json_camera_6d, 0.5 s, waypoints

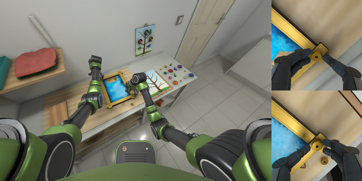R -31 33 804, 5 58 81, 96 20 -20, 27, tips 0 -23 145, 12 21 146, -12 21 146. L -366 -127 917, 5 59 80, -89 -34 30, 27, tips 0 23 145, 12 -21 146, -12 -21 146. Base. Head 0 55. Camera 1538, 0 -57 -82
{"right": {"position": [-0.031, 0.033, 0.804], "rotation": [0.279, -0.789, 0.547, 0.959, 0.200, -0.201], "gripper": 0.027, "thumb": [0.000, -0.023, 0.145], "index": [0.012, 0.021, 0.146], "middle": [-0.012, 0.021, 0.146]}, "left": {"position": [-0.366, -0.127, 0.917], "rotation": [-0.449, 0.733, -0.512, -0.892, -0.336, 0.301], "gripper": 0.027, "thumb": [0.000, 0.023, 0.145], "index": [0.012, -0.021, 0.146], "middle": [-0.012, -0.021, 0.146]}, "base": [0.000, 0.000, 0.000], "head": [0.002, 0.961]}

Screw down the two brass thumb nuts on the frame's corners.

{"right": {"position": [-0.032, 0.034, 0.806], "rotation": [-0.430, -0.743, 0.513, 0.902, -0.374, 0.214], "gripper": 0.036, "thumb": [0.000, -0.027, 0.146], "index": [0.012, 0.026, 0.147], "middle": [-0.012, 0.026, 0.147]}, "left": {"position": [-0.368, -0.126, 0.917], "rotation": [0.262, 0.790, -0.555, -0.965, 0.235, -0.120], "gripper": 0.035, "thumb": [0.000, 0.027, 0.146], "index": [0.012, -0.026, 0.147], "middle": [-0.012, -0.025, 0.147]}, "base": [0.000, 0.000, 0.000], "head": [0.001, 0.960]}
